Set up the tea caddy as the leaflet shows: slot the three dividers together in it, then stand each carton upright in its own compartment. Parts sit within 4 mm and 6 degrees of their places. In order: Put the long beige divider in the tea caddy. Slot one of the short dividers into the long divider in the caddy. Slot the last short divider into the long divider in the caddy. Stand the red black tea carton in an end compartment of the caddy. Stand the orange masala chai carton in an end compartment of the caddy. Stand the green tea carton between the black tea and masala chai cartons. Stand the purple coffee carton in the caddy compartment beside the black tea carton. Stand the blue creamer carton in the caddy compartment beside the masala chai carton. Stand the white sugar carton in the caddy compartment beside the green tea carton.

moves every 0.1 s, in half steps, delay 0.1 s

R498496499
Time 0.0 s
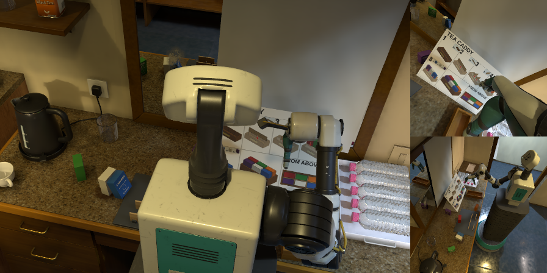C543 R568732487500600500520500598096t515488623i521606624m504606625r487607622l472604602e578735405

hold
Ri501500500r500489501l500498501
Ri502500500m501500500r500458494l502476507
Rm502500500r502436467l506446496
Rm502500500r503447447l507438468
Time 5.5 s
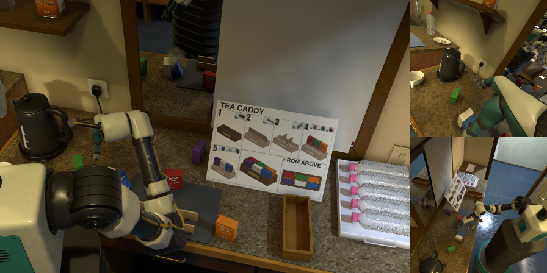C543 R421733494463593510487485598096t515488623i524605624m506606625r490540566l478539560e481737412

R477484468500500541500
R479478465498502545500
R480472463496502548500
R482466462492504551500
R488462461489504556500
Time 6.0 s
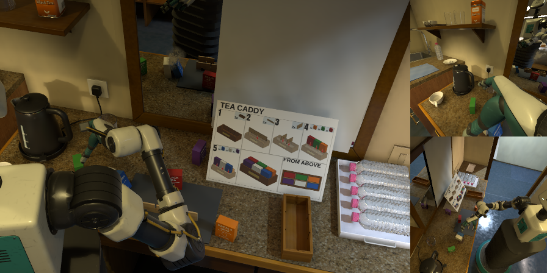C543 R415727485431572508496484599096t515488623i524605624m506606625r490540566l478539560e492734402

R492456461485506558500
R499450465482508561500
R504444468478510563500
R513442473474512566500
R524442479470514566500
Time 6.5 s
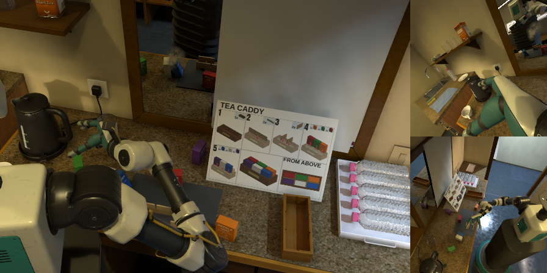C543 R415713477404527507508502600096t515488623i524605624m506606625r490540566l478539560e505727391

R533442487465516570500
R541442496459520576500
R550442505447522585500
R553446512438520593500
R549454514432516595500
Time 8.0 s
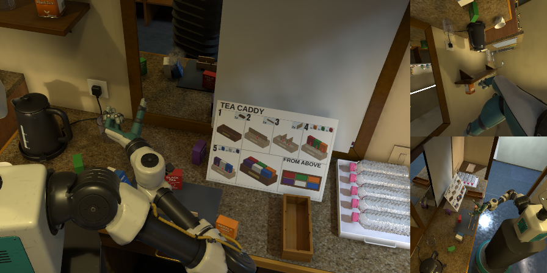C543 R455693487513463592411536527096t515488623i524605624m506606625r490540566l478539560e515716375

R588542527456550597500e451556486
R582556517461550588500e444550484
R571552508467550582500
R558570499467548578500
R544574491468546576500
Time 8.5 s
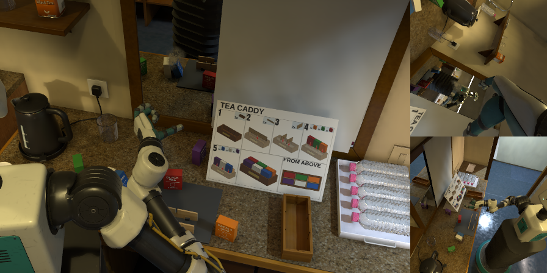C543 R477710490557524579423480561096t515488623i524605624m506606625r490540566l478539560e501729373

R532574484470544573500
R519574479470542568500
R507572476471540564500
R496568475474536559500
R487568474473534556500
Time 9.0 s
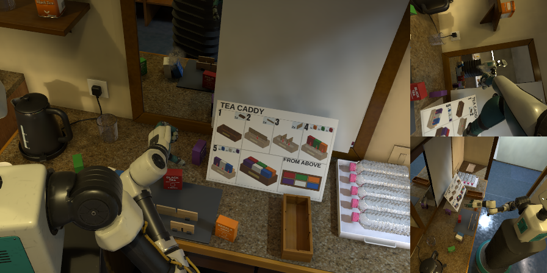C543 R482731483549574546468466589096t515488623i524605624m506606625r490540566l478539560e489737373

R480566475472532553500
R474568476472532553500
R471572481472532549500
R474574490473528544500
R479566500476522535500
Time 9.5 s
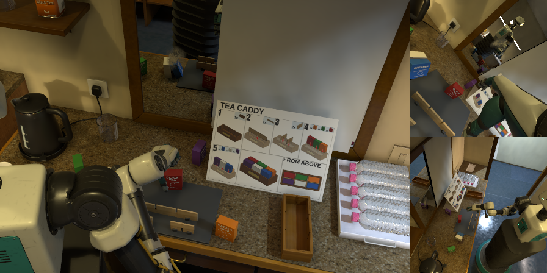C543 R475751477518597516507483598096t515488623i524605624m506606625r490540566l478539560e479742375

R487558506481516526500
R493548508487512518500
R498538508490510513500
R499528506492508509500
R499522506493506508500
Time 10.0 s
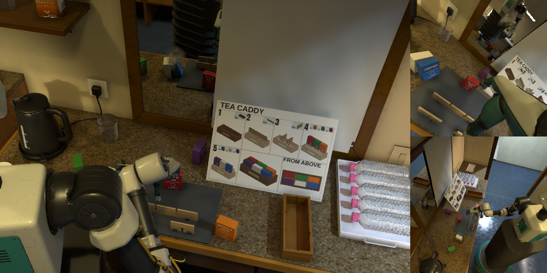C543 R473763478503600502520497598096t515488623i524605624m506606625r490540566l478539560e479742378

R498518503497504505500
R498512503498502503500
R499506502
hold
hold
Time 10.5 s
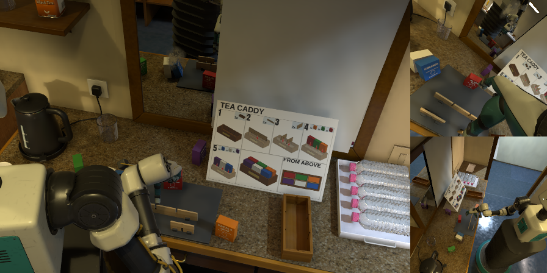C543 R473766478500600500521500598096t515488623i524605624m506606625r490540566l478539560e479742379

hold
hold
hold
R496496500
hold
R495496501
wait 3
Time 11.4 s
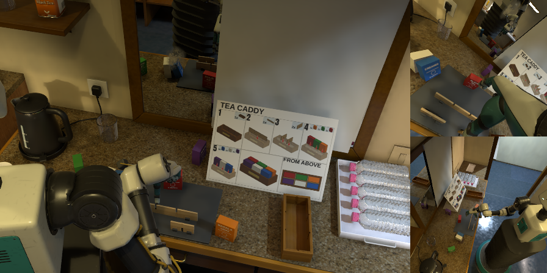C543 R473766478500600500521500598096t515488623i524605624m506606625r490540566l478539560e479743379

R500516500500502500500t500511501i500485501m500488500
R500536500
R501550498t500513501i500487500m500488500
R500550500t500512500i500490500m500488500
R500546500t500513500i500488500m500488500
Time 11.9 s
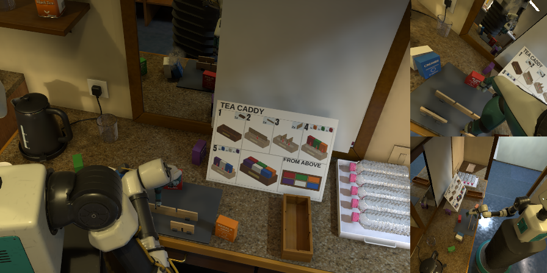C543 R473774478500600500522500598076t515500624i524590625m506594625r490540566l478539560e476743376

R500544500t500512500i500488500m500488500
R500540500t500512500i500489500m500488500
R497534501t500511500i500488500m500488500
R497520501t500510500i500488500m500488500
Rt500509500i500494500m500488500
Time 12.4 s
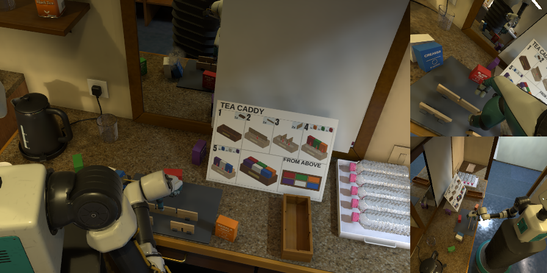C543 R473784478500600500522500598039t515518624i524571626m506574625r490540566l478539560e473744375

Rt500509500i500495500m500495500
Rt500503500m500495500
Rt500504500
Rt500503499i500498499m500497499l501500499
Rt501509498i499495499m500495498r500501498l501500498
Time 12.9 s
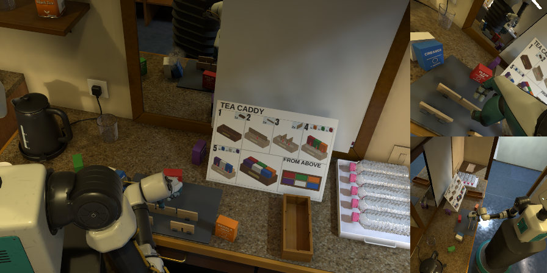C543 R474785478500600500522500598022t515527625i524565626m506564626r490540566l478539560e473744375

R499508502t500502500i500498500m500498500r500501500l500500499
R501526503t500505499i500497500m500497500r500500499l500500499
R501538503t499498500i500501500m500501500r500500501l500500501
R501538503t500505499i500497499m500497499r500500499l500500499
R499526502t500501501i500496500m500496500r500500501l500500501
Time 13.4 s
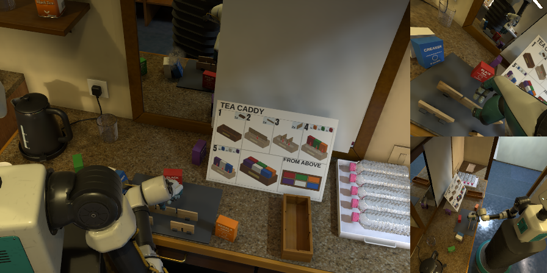C543 R474791479500600500522500598014t515532623i523561625m506561624r490540565l479539559e472744375

R498514499i500497501m500497501
Rt500501501i500497501m500497501
Rt500503500i500496500m500496500
Rt500504500i500494500m500495500
Rt500504500i500494500m500495500
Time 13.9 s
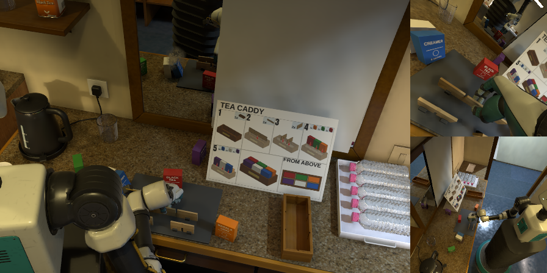C543 R474794479500600500522500598005t515536624i524556626m506556625r490540566l478539560e471744375

Rt500499500i500496500m500498500
Rt500506498i499497498m500498498l501500499
Rt501513496i498495497m500495497r500500497l501500497
Rt502518493i498493496m500493496
R497486501t502516494r500500497
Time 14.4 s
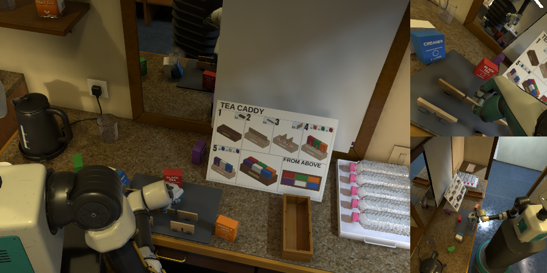C543 R474794479500600500522500598001t515538624i523554625m506554625r490540564l479539558e471744375

R497464501t502516494i498491496m499492496r500500497l501501497
R497438501
R497416501i498491497r500500497
R504406505498506499500r500500497l500500498
R518402513498512499500
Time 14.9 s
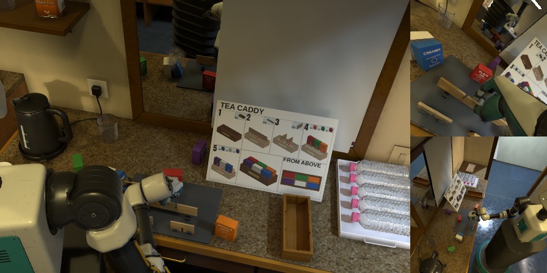C543 R474780479500600500522499597000t515539624i523554625m506554625r490540560l479540555e476743377

R537426521500522500500r500501497l500500498
R554460531500532500500
R566488538498538499500
R570496540499540497500r500501499l500501499
R569498537501540498500
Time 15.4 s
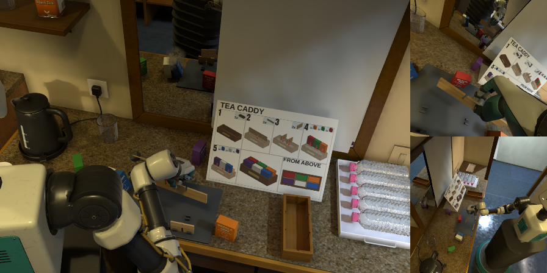C543 R487769486500600500546500589000t515539624i523554626m506554625r490541557l479540552e486740388

R564498534501540498500
R555496529501534498500r499501499l500501499
R543496525501526498500
R528496516501516498500
R510496506501508498500
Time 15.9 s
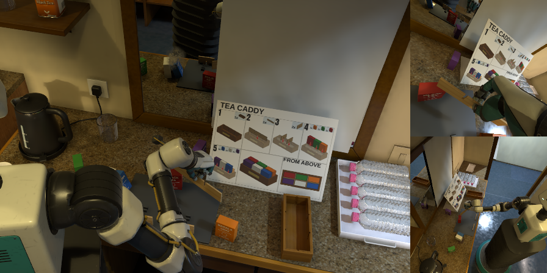C543 R501769493501600500569500572000t515539624i523554626m506554625r490542556l478542551e489737397

hold
hold
hold
B500500499
B502498491
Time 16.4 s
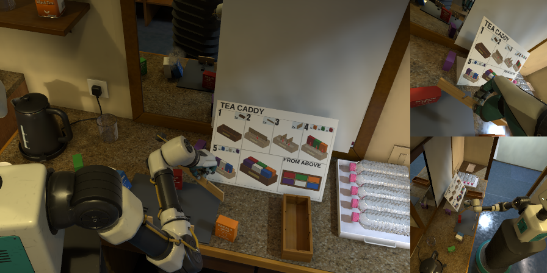C543 R502768493501600500571499570000t515539624i523554626m506554625r490542556l478542551e488737397

B505494476
B509489459
B512486444
B514484435
B514482431
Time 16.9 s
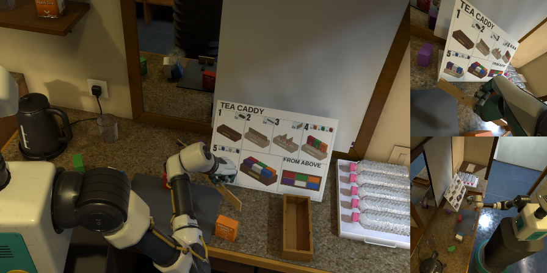C543 R525769482501600500581499558000t515539624i523554626m506554625r490542556l478542551e496737389

B513483433
B512484439
B510488450
B507491466
B504496482
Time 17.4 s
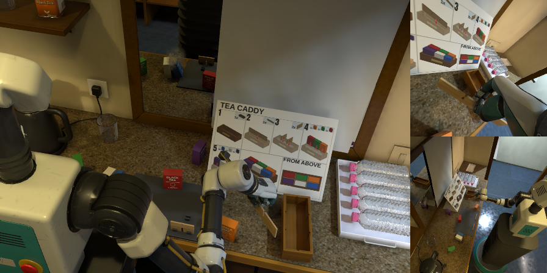C543 R550769463501600500591499541000t515539624i523554626m506554625r490542556l478542551e503737377

hold
R496496500
hold
hold
hold
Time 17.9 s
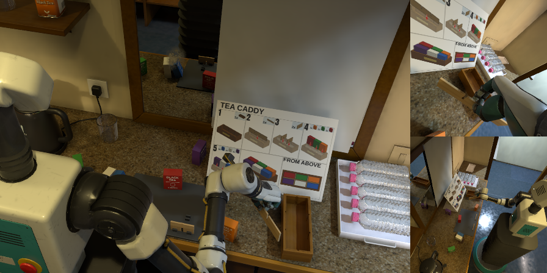C543 R551768462501600500591499541000t515539624i523554626m506554625r490542556l478542551e503737377

R517498503500508500500
R534496505500518500500
R551496508501526498500t501514495i498490496r500501500
R561498510501532498500
R571498508501536498500
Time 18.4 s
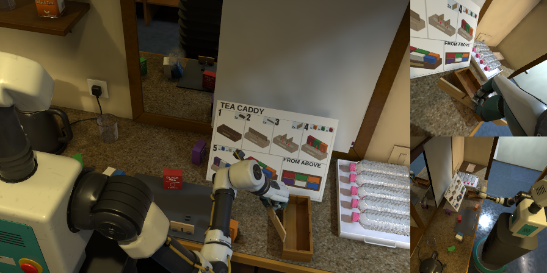C543 R560769464501600500597499525000t515538624i524553625m506554625r490543556l478542551e506736383

R573496509501536498500
R573498509501536498500
R568506509501536498500
R558528508501530498500
R545550505501524498500
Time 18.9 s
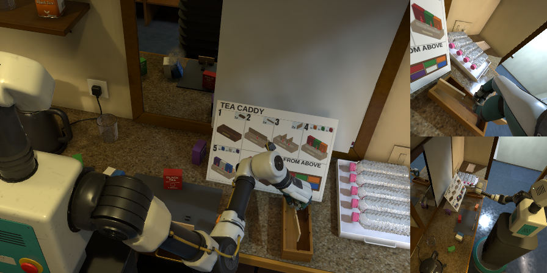C543 R579771466502600500600498495000t515538624i524553625m506554625r490543556l478542551e510731398

R526556503499514497500
R509544500499506497500
R498524499
hold
hold
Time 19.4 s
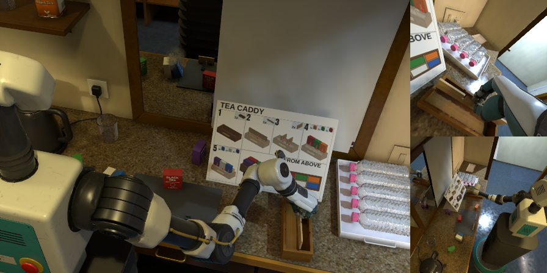C543 R583781466503600500599497488000t515538624i524553625m506554625r490543556l478542551e508730404

hold
hold
hold
R498496496
hold
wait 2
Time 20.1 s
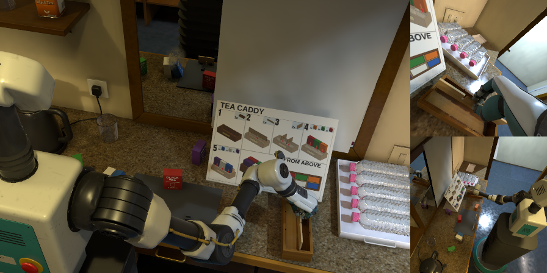C543 R583781466503600500599497488000t515538624i524553625m506554625r490543556l478542551e508730403

R498496499500502500500
R497498501t502515495
R497498501500504500500
R497498501
R498498499500502500500
R497498498500502500500
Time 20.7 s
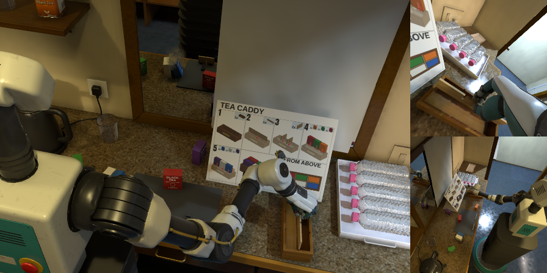C543 R583782466503600500599497486000t515538624i524553625m506554625r490543556l478542551e508730405

hold
hold
R498500499
R498504499
R497506501
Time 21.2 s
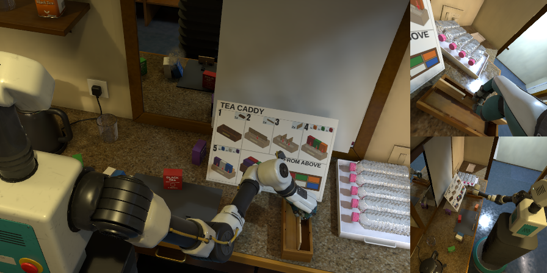C543 R583783466502600500599498485000t515538624i524553625m506554625r490543556l478542551e507730405

R497504501
hold
hold
hold
R499502497
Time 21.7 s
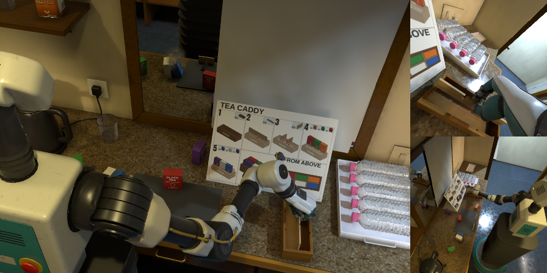C543 R583784466503600500599497485000t515538624i524553625m506554625r490543556l478542551e507730405

R499510497
R497516498
R497518498
R497520498
R498522499
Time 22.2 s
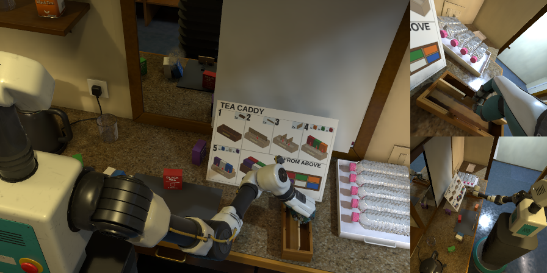C543 R583789466502600500599498485000t515538624i524553625m506554625r490543556l478542551e506730407

R498524499
R498522499500500500500
R497512498
R497502498
hold
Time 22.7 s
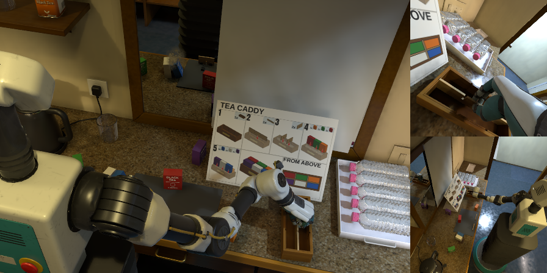C543 R583793466502600500599498485000t515538624i524553625m506553625r490543556l478542551e505730409

hold
R498498499t502508497i499495498m500496498
R498496499t500499500i500499500m500499500
Rt500498500i500502500m500502500
R498492499t500496500i500504500m500505500
R498472499t500493500i500512501m500509500r500499502l500499501
R497446498i500509500r500500504l501497503
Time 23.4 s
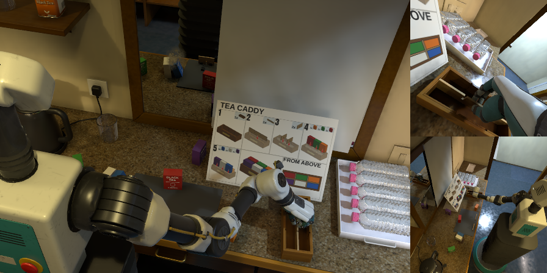C543 R583792466502600500599498485009t515534624i524558626m506558625r490543556l478542551e506730408

R487424495500496500500t500497500r500498506l500499504
R474414492499488502500i500500499r500499503l501499503
R451426488499478502500r500497504l500501504
R428448485499468502500r500498503l501499505
R417474480499464502500r500499504
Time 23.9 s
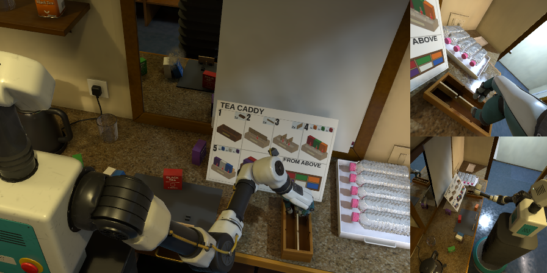C543 R574775464502600500600498499017t515531624i524563625m506563625r490540563l478540557e507733394

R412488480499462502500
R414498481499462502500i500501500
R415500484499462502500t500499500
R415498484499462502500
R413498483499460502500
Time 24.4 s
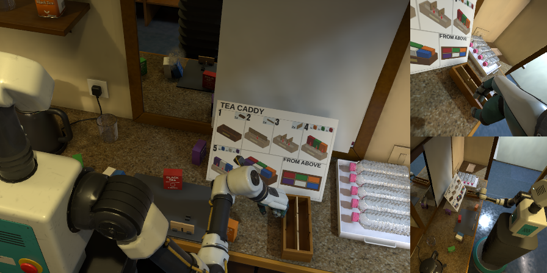C543 R553774460502600500595498531018t515530624i524563625m506563625r490540565l479539559e502738376

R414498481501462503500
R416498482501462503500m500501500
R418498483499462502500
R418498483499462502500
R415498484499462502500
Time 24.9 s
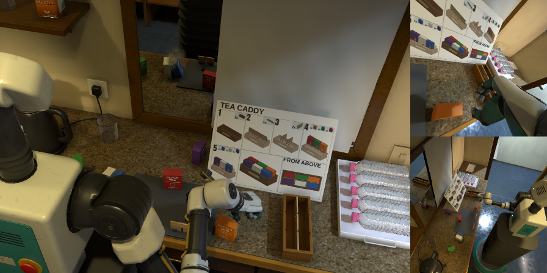C543 R531774455501600500579500561019t515530624i524564625m506564625r490540565l479539559e492741363

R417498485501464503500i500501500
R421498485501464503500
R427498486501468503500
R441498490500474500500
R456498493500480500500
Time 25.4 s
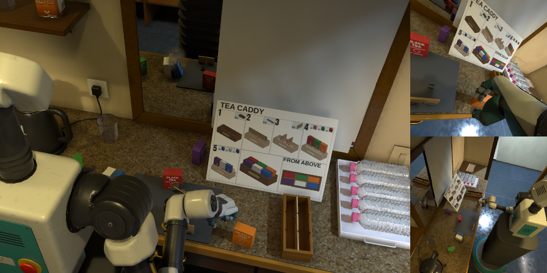C543 R513773451500600500558500581019t515530624i524564625m506564625r490540566l479539559e478743356

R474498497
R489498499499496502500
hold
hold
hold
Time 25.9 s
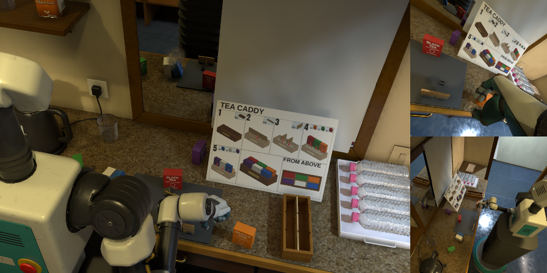C543 R510773450500600500554500584019t515530624i524564625m506564625r490540565l479539559e476743355

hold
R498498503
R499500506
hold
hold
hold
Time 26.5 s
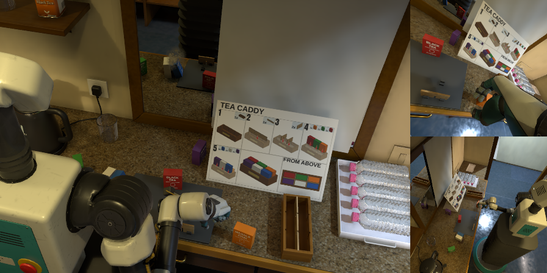C543 R510774451500600500554500584019t515530624i524564625m506564625r490540565l479539559e476743356

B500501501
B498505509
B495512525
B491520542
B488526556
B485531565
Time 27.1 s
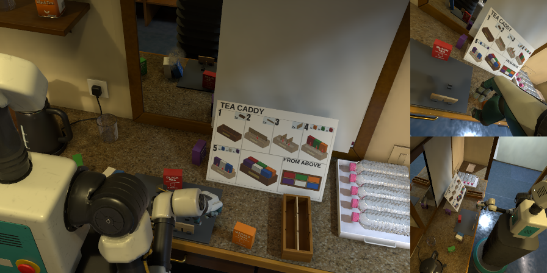C543 R498774457499600500546501589019t515530624i524564625m506564625r490540565l479539559e470744361

B485532568
B486530565
B488525555
B491519542
B495512525
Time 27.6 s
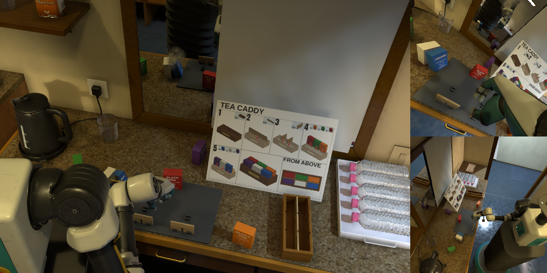C543 R463773468500600500525500597019t515530624i524564625m506564625r490540566l479539559e460743368

hold
hold
hold
hold
hold
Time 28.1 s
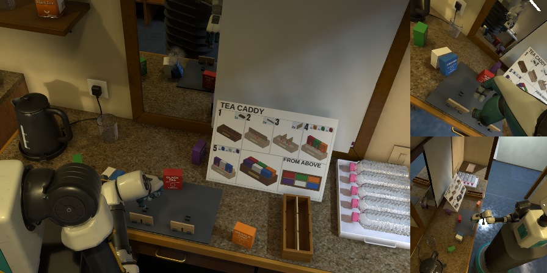C543 R460774470500600500523500597019t515530624i524564625m506564625r490540565l479539559e459743368

hold
hold
hold
hold
R497524501
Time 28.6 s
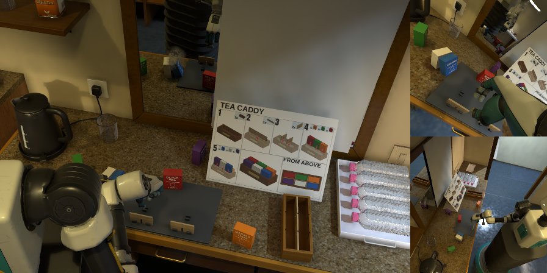C543 R459774469500600500523500597019t515530624i524564625m506564625r490540565l479539559e459743368

R497546501
R496554500
R497544501
R497528501
hold
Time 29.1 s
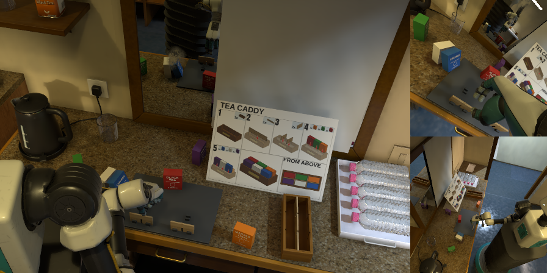C543 R459784469500600500523501597019t515530624i524564625m506564625r490540566l479539559e456744366

hold
R497496501501498498500
hold
R497498501500500500500
R499508502t500503500i499499500m500498500
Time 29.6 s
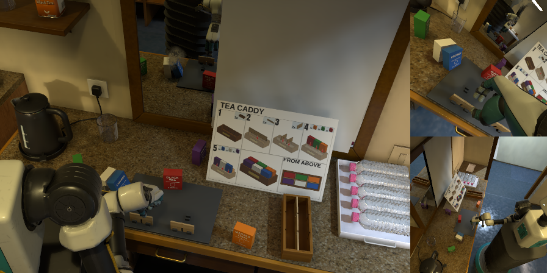C543 R459785469500600500522500598019t515530624i524564625m506564625r490540565l479539559e456744366

R499526502500500500500t500507498i499497499m500496498r500501498l500501498
R499538502500498500500t500502500i500499500m500499500r500501500l501500500
R499538502t500506498i500496499m500497499r500500499l500500499
R499528502t500500501i500497501m500497501r500500502l500499501
R497514501t500501501l500500501
